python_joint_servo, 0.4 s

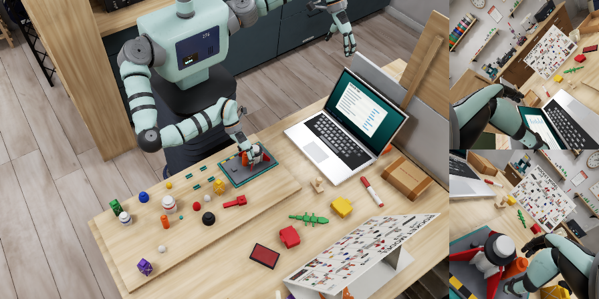R joints 60 33 -72 114 60 -111 126, 432 -31 96, 5 2 -100, 100 -2 5, 58, tips 13 3 105, 18 74 106, 3 73 106. L joints 83 95 -47 110 123 -101 71, 438 340 440, 0 0 -100, -100 0 0, 81, tips 13 10 103, 18 -89 104, 3 -90 105. Torso joints 351. Base. Camera 1097 -550 1254, -51 32 -80, 56 83 -2
right.servo_j([1.047, 0.573, -1.258, 1.987, 1.050, -1.932, 2.204])
right.gripper.move(0.058)
right.move_thumb(0.013, 0.003, 0.105)
right.move_index(0.018, 0.074, 0.106)
right.move_middle(0.003, 0.073, 0.106)
left.servo_j([1.457, 1.657, -0.826, 1.926, 2.152, -1.758, 1.231])
left.gripper.move(0.081)
left.move_thumb(0.013, 0.010, 0.103)
left.move_index(0.018, -0.089, 0.104)
left.move_middle(0.003, -0.090, 0.105)
torso.move(0.351)
base.move(0.000, 0.000, 0.000)

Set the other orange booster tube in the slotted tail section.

right.servo_j([1.051, 0.576, -1.252, 1.995, 1.063, -1.943, 2.208])
right.gripper.move(0.068)
right.move_thumb(0.013, -0.001, 0.105)
right.move_index(0.018, 0.080, 0.106)
right.move_middle(0.003, 0.079, 0.106)
